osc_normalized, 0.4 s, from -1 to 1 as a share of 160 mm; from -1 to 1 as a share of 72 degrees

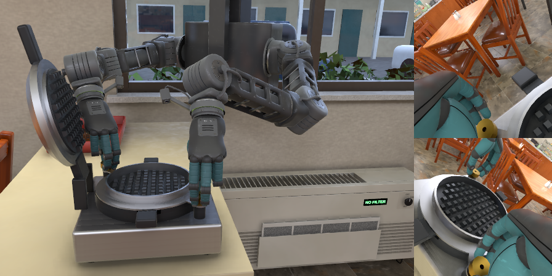R 696 16 965, 0 0 -100, 55 83 0, 21, tips 15 28 124, 24 64 125, 6 64 124, -10 40 63. L 740 272 967, 0 0 -100, -86 -50 0, 30, tips 15 -25 124, 24 -69 125, 6 -69 125, -10 -40 66. Base. Camera 1284 560 1261, -85 -43 -29, -46 89 2

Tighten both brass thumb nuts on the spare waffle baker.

[-0.002, -0.005, -0.005, -0.001, 0.004, -0.437, 0.90, 0.000, 0.000, 0.000, 0.001, -0.008, -0.001, 0.002, -0.007, 0.000, 0.000, 0.000, -0.016, 0.000, 0.000, 0.000, 0.000, 0.000, 0.000, 0.39, 0.000, 0.000, 0.000, 0.000, 0.000, 0.000, 0.000, 0.000, 0.000, 0.000, 0.000, 0.000, 0.000, 0.000, 0.000]
